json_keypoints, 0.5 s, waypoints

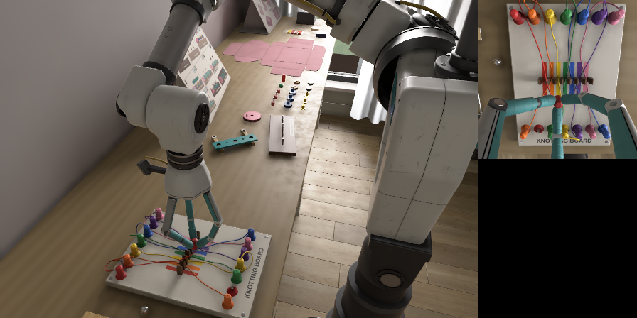R 367 82 88, 0 0 -100, -43 -90 0, 8, tips 0 -9 198, 10 6 199, -9 5 199. Base. Camera 114 502 645, 28 -76 -59, -93 -36 1
{"arm": {"points": [366.9, 82.8, 207.9, 373.4, 95.1, 87.9, 361.4, 69.7, 88.0], "thumb": [0.0, -9.1, 198.3], "index": [9.7, 6.4, 198.9], "middle": [-9.2, 5.4, 199.2]}, "base": [0.0, 0.0, 0.000]}

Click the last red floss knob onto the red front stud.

{"arm": {"points": [353.4, 88.9, 163.2, 359.3, 99.9, 43.2, 348.4, 76.9, 43.2], "thumb": [0.0, 4.7, 193.1], "index": [-9.4, -5.4, 190.2], "middle": [10.2, -6.2, 190.4]}}
